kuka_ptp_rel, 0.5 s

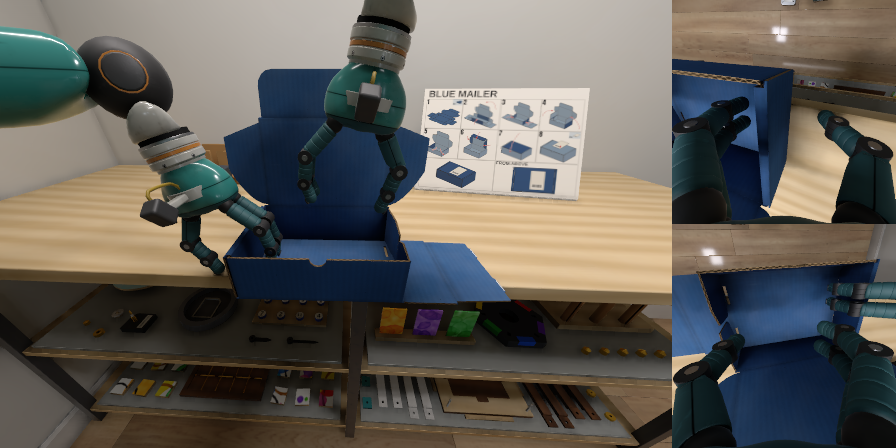R joints 88 37 -70 88 89 -80 -20, 487 -11 128, 3 19 -98, 5 98 19, 79, tips 0 -53 146, 12 44 147, -12 42 147. L joints 61 51 -55 96 83 -77 -40, 465 139 35, -1 -30 -95, 4 95 -30, 76, tips 0 47 145, 12 -46 147, -12 -46 147. Torso joints 485. Base. Head 0 30. Camera 199 1 246, 87 0 -50, 0 -100 0

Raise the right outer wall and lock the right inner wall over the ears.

R: PTP_REL {A1 -20.03, A2 27.34, A3 9.13, A4 27.58, A5 -2.41, A6 23.18, A7 9.71}
R: GRIP(57.1)
R: SET_thumb({thumb_x 0.0, thumb_y 12.6, thumb_z -1.0})
R: SET_index({index_x 0.0, index_y -7.9, index_z -1.0})
R: SET_middle({middle_x 0.0, middle_y -8.8, middle_z -1.0})
L: PTP_REL {A1 7.95, A2 -7.36, A3 -6.90, A4 -2.63, A5 -7.12, A6 -9.37, A7 8.84}
L: GRIP(76.4)
